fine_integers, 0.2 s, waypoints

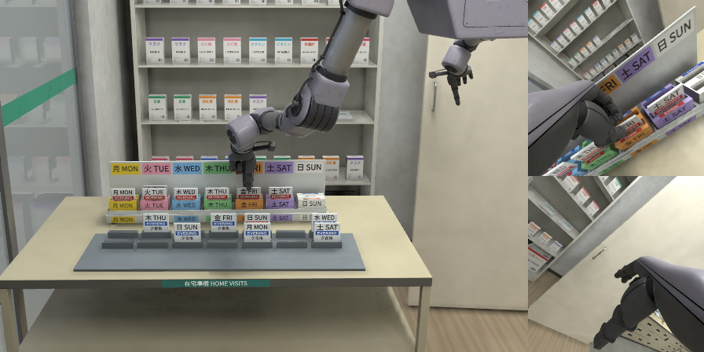R 768 -443 308, 25 -39 -89, 82 -40 41, 96, tips 15 -12 123, 26 105 124, 5 106 125, -16 106 122, -40 102 103. L 534 371 113, 6 -3 -100, -97 24 -7, 10, tips 15 -33 124, 21 -59 126, 5 -59 125, -12 -43 56, -28 -40 51. Base. Camera -1211 823 700, 92 -26 -30, -27 -96 0
76792,-44259,30767,22924,13492,284,9600,1504,-1206,12306,2592,10543,12444,500,10634,12532,-1610,10619,12174,-3972,10202,10318,53415,37109,11333,-19119,24521,-992,1025,1513,-3347,12435,2146,-5873,12564,500,-5870,12527,-1177,-4290,5605,-2771,-3997,5056,0,0,0

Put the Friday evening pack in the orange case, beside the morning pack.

76791,-44190,30866,22923,13489,284,9600,1499,-1201,12307,2592,10539,12445,500,10631,12533,-1610,10615,12175,-3972,10200,10320,53415,37109,13333,-19113,24531,-991,1016,1516,-3419,12443,2115,-5938,12568,500,-5914,12529,-1175,-4168,6136,-2772,-3901,5398,-18,28,3
